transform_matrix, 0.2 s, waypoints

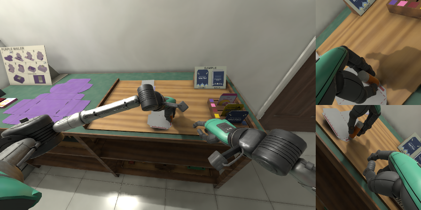R 449 -47 815, 14 10 -98, 82 54 18, 0, tips 32 78 94, 28 110 121, 5 40 64, -10 37 58, -22 37 55. L 533 105 809, 3 -8 -100, -99 15 -4, 12, tips 16 -32 124, 21 -59 127, 4 -58 126, -21 -132 109, -20 -37 55. Base. Head 18 29. Camera 189 28 1205, 69 27 -67, 30 -95 -7
right matrix: -0.551 0.822 0.145 0.449 0.834 0.542 0.103 -0.047 0.006 0.178 -0.984 0.815; gripper: 0.000; thumb: 0.032 0.078 0.094; index: 0.028 0.110 0.121; middle: 0.005 0.040 0.064; ring: -0.010 0.037 0.058; little: -0.022 0.037 0.055
left matrix: -0.154 -0.988 0.030 0.533 -0.985 0.151 -0.081 0.105 0.076 -0.042 -0.996 0.809; gripper: 0.012; thumb: 0.016 -0.032 0.124; index: 0.021 -0.059 0.127; middle: 0.004 -0.058 0.126; ring: -0.021 -0.132 0.109; little: -0.020 -0.037 0.055
base: 0.000 0.000 0.000
head: 0.315 0.511

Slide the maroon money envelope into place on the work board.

right matrix: -0.551 0.822 0.145 0.449 0.834 0.542 0.103 -0.047 0.006 0.177 -0.984 0.815; index: 0.029 0.109 0.121
left matrix: -0.188 -0.982 0.025 0.527 -0.980 0.186 -0.074 0.104 0.068 -0.038 -0.997 0.807; gripper: 0.000; thumb: 0.017 -0.043 0.121; index: 0.021 -0.051 0.124; middle: 0.004 -0.053 0.123; ring: -0.021 -0.133 0.109
